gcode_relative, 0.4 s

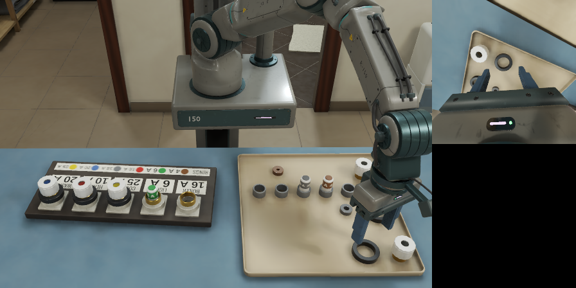R 638 281 79, 1 -1 -100, 45 -90 1, 64. Base. Camera 1145 -11 710, -77 0 -64, 1 100 -1

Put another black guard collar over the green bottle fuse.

G91 G1 X-1.5 Y0.8 Z-14.5
